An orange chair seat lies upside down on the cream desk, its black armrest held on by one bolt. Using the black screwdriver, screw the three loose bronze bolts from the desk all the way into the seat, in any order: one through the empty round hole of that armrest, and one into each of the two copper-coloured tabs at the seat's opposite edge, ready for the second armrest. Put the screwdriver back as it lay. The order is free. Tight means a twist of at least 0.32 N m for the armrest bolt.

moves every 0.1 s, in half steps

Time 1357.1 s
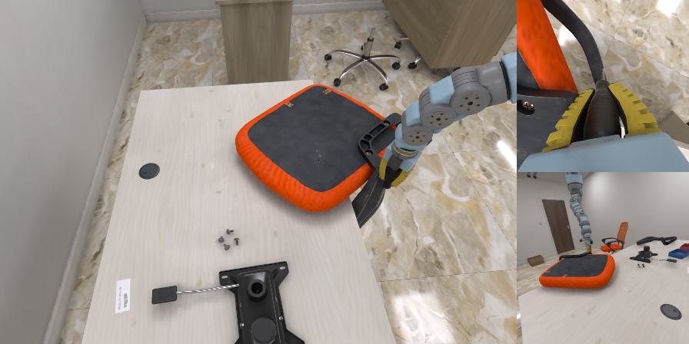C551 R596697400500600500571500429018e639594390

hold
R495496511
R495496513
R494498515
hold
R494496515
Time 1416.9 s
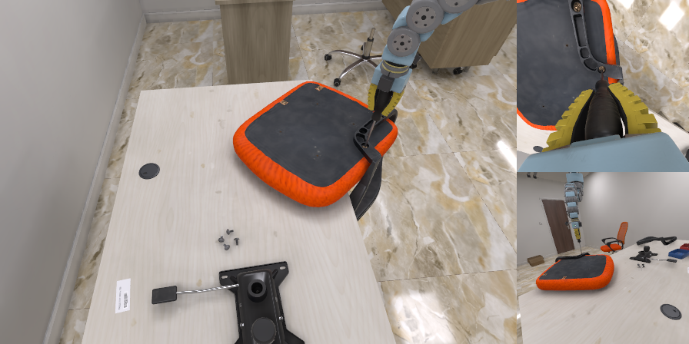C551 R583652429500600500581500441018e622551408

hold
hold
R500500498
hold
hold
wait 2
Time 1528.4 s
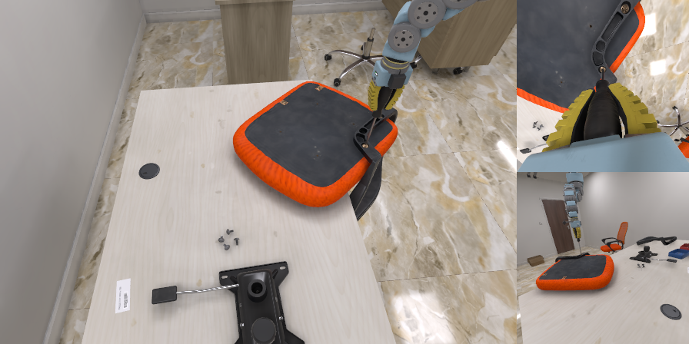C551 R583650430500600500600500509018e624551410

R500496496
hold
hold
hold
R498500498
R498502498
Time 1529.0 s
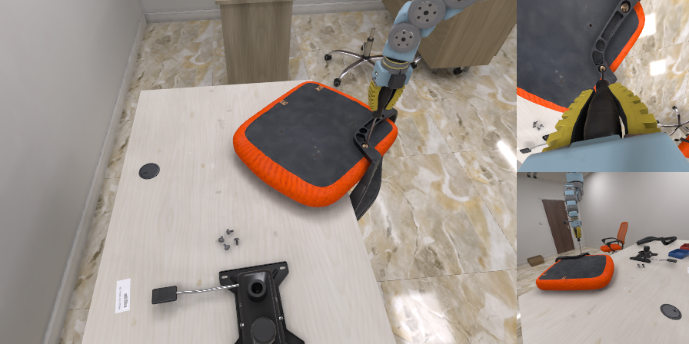C551 R583650430500600500600500509018e624551410

R500502498
R500502500
R500502500
hold
hold
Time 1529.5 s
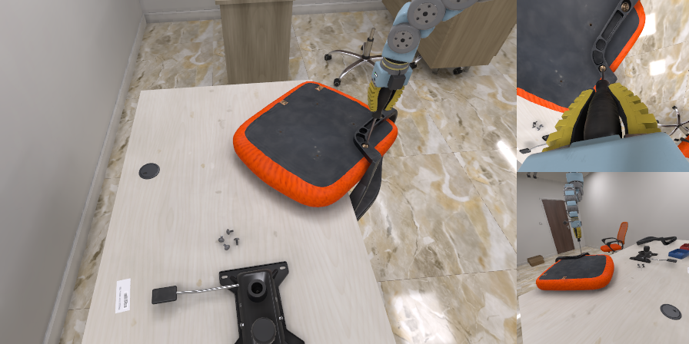C551 R582650429500600500600500509018e624551409

hold
R500500502
R500500504
hold
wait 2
R500500502
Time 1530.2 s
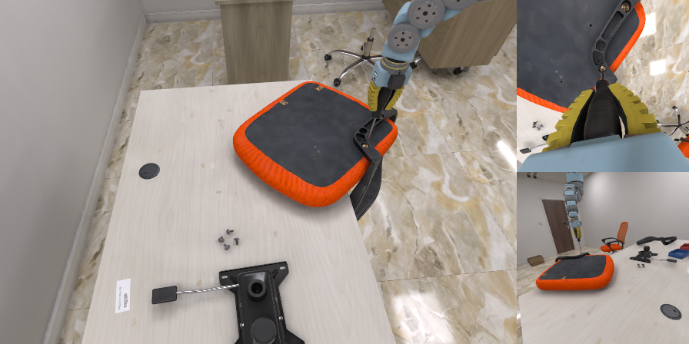C551 R583650430500600500600500509018e624552410

hold
hold
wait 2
R500500498
R500500496
R500500496
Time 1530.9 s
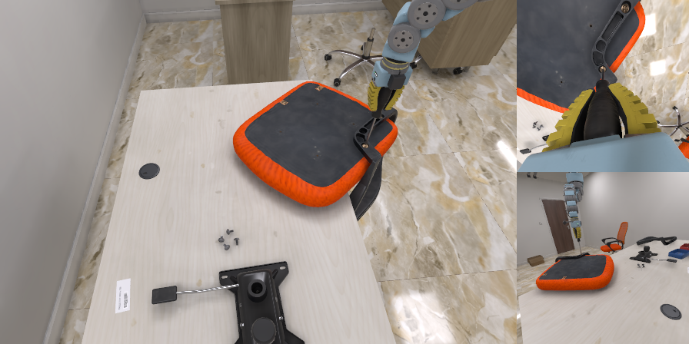C551 R583650430500600500600500509018e624551409

R500500496
hold
R500502500
hold
hold
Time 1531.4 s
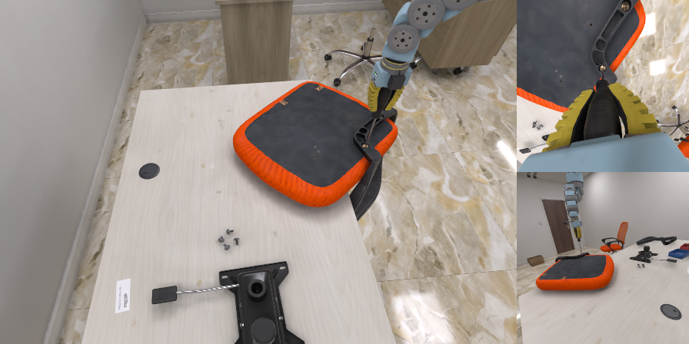C551 R582650429500600500600500509018e624552409

hold
hold
R500500502
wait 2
R502500502
hold
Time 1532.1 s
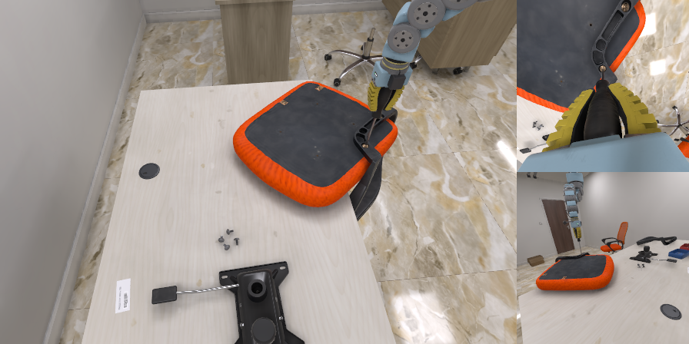C551 R583650430500600500600500509018e624551410

R500500502
hold
R500500502
hold
hold
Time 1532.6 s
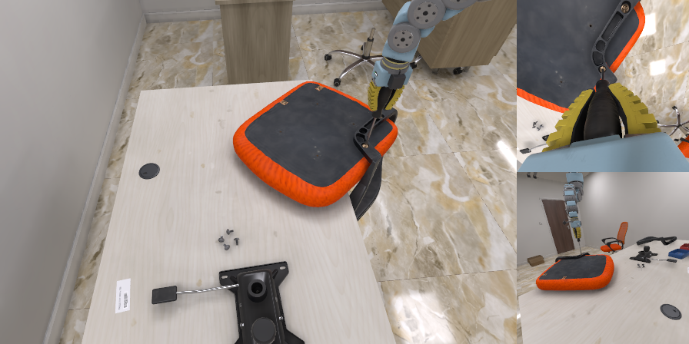C551 R583650430500600500600500509018e624552410

hold
hold
R500500498
R499500494
hold
hold
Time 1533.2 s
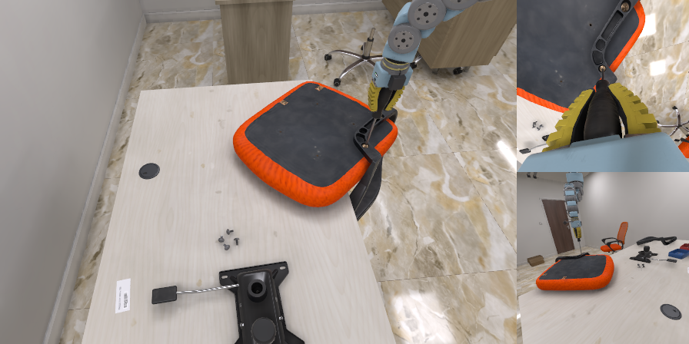C551 R583650429500600500600500509018e624551409

hold
R500502500
hold
hold
R500502500500494500500
R500502500500488500500
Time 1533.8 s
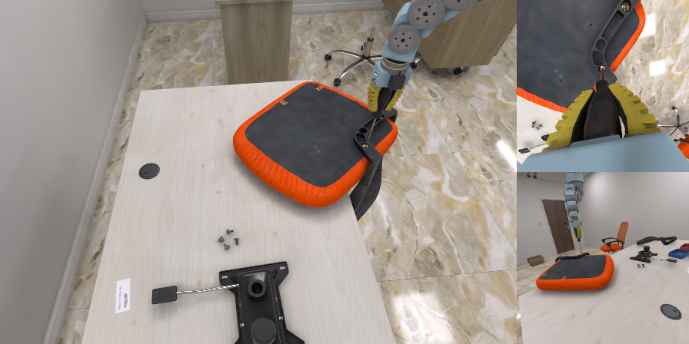C551 R583650430500600500599500511018e624552410

R500502500500486500500
R500502500500486500500
R500502500500488500500
R500502500500490500500
hold
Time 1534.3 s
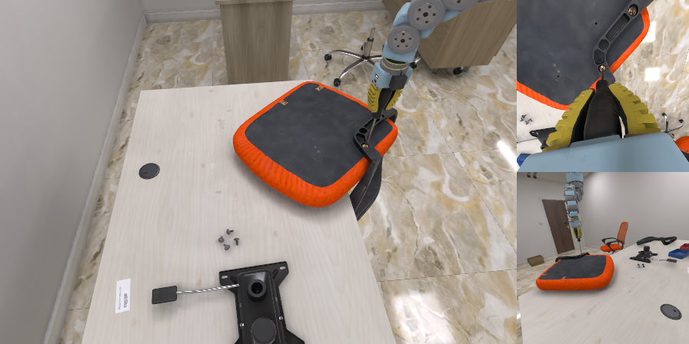C551 R582650429501600500597499522018e625552409

hold
R500502500500510500500
R500502502500522500500
R500502502500522500500
R502502502500518502500
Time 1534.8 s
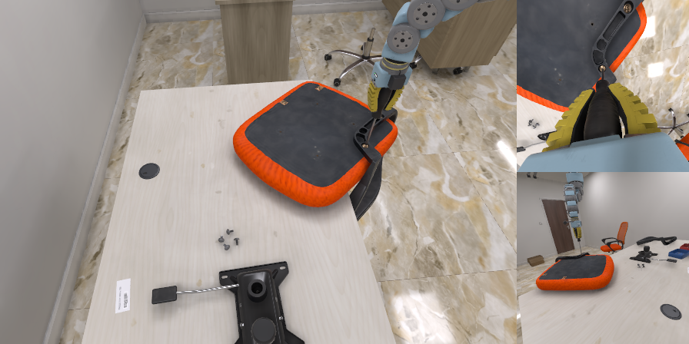C551 R582650430501600500599500511018e624552410

R502502500500514502500
R500502500500510500500
R498502500500510498500
R502502500500510500500
hold
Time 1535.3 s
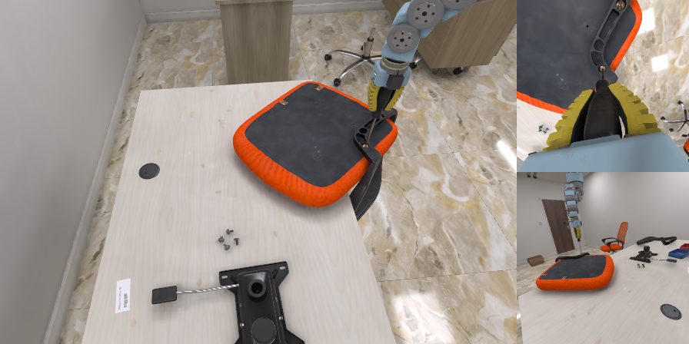C551 R582650430500600500600500500018e624551409

R502502500500502500500
hold
hold
R500502500500460500500
R500502500500426500500
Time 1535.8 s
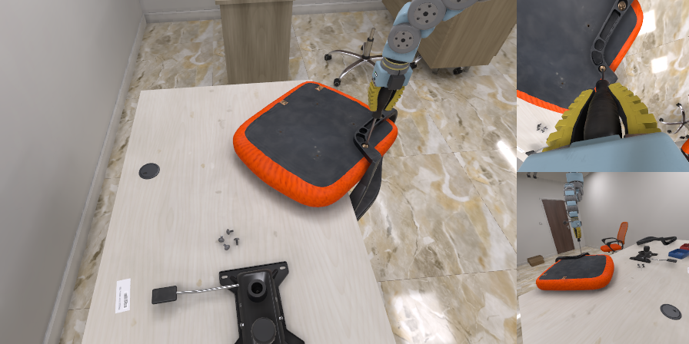C551 R583650430500600500599500512017e625552410

R500502500500448500500
R498502500500490500500
R498502500500540500500
R500502500500576502500
R498502500500558500500
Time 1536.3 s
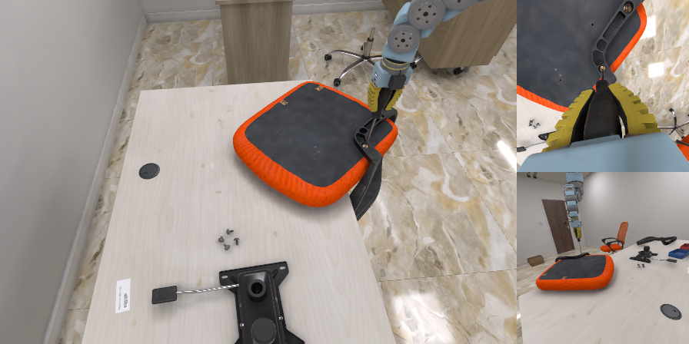C551 R582650430500600500600500504018e624551409

R502502498500516500500
R502502500500480500500
R502502500500462500500
R500502500500472500500
hold
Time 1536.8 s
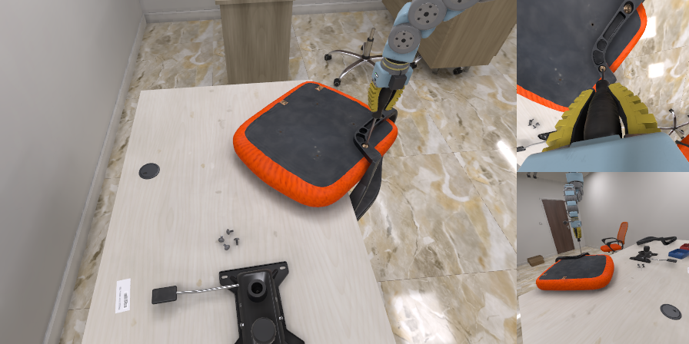C551 R583650430500600500599500513018e625552410

hold
R500502500500480500500
R500502500500462500500
R500502500500474500500
R498502500500498500500
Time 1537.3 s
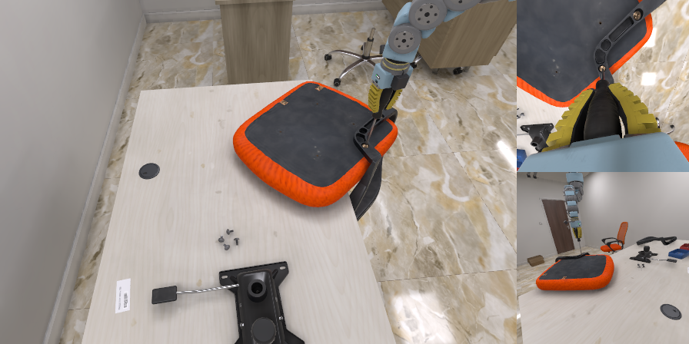C551 R583650429500600500595500531018e626553410

R498502498500542500500
R498502498500576500500
R500502498500556500500
R502502500500512500500
R502502500500460500500e502502502
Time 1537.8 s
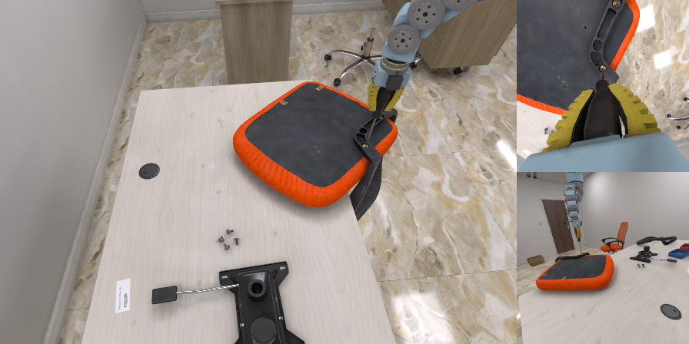C551 R582650429500600500600500496018e624551409

R502502500500424500500
R502502498500442500500
R502502500500486500500
R500502502498540500500
R500502500498576500500
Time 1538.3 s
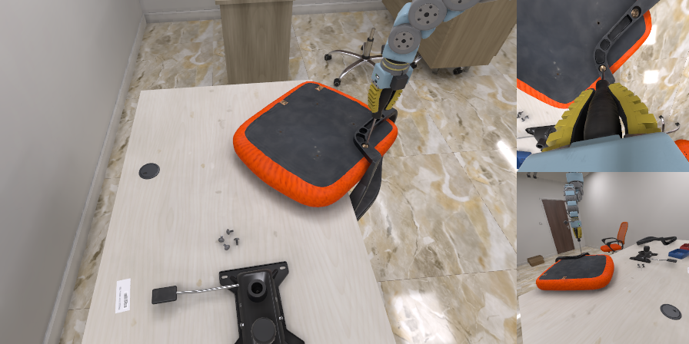C551 R582650429500600500598500519018e625552410

R500502498500558500500
R500502496502518498500
R500502500500484498500
R502502500500468500500
R500502500500478500500
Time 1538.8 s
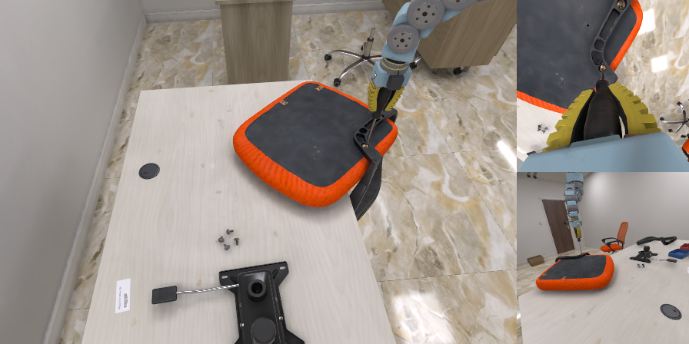C551 R582650429500600500600500505018e624551409

R500502500500492500500
hold
hold
R500500500
R500502500500508500500
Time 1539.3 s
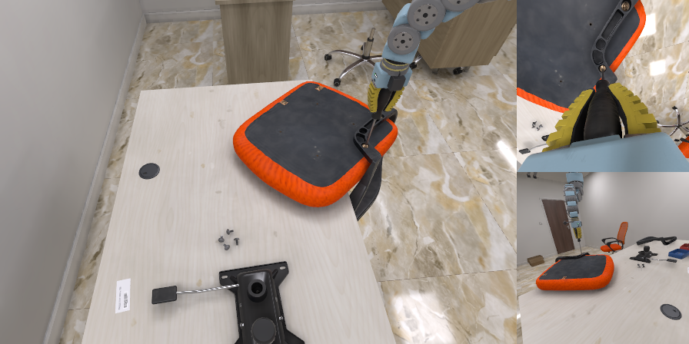C551 R583651429500600500600500509018e624552409

R500502500500548500500
R500502500500590500500
R500500500500610500500
R498500500500614500500
R496500502500614498500
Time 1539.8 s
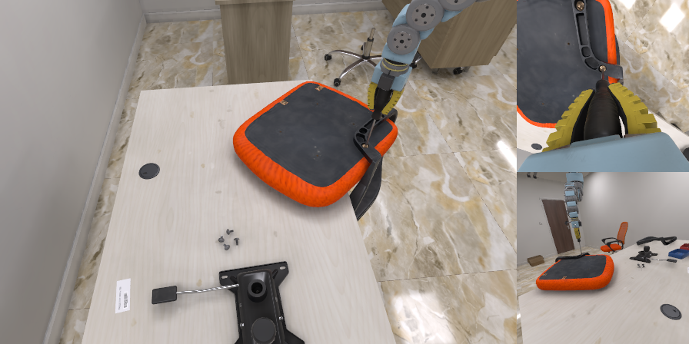C551 R582651429500600500576500434018e621550408

R500502502500614500500
R502502504500614502500
R500500502500614500500
R498500500502614498500
R498502498502614498500
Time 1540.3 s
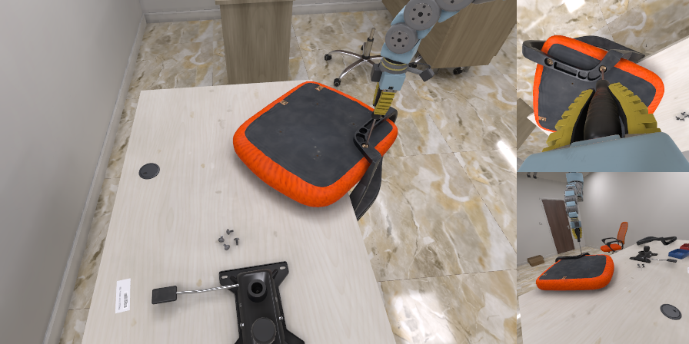C551 R582651430500600499476500403018e619551405

R500502500502614500500
R502502500502614502500
R500502500502612500500e501524474
R500502502500612500500
R498502500502612500500
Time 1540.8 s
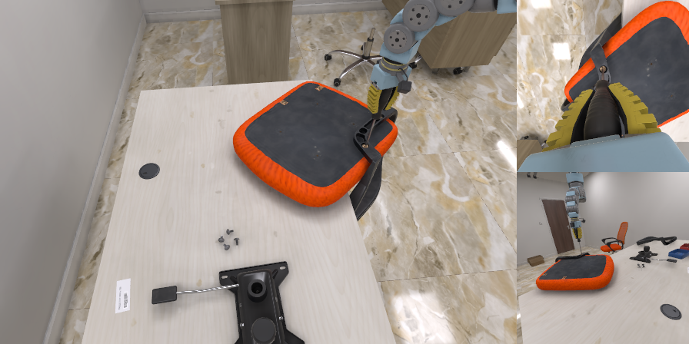C551 R582651430500600499403500477018e620556399

R500502500502610500500
R500502500502608500500
R500502500502608500500
R500502500502608500500
R500502500502610500500
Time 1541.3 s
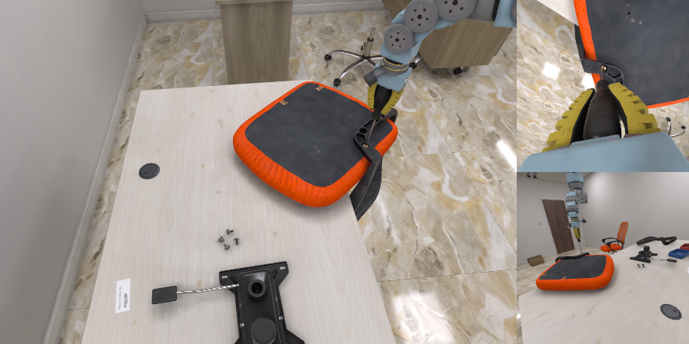C551 R583651430500600500431500573018e621562395

R498502500502610500500
R500502500502608500500
R500502502500580500500
R500502502500536500500
hold
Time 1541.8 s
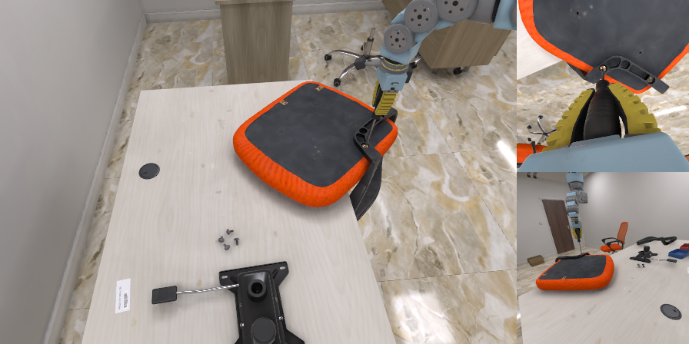C551 R582651430500600499502501600018e622563395

hold
R500498500502486500500
R500494500502474500500
R500490502500482500500
R498490502500486498500
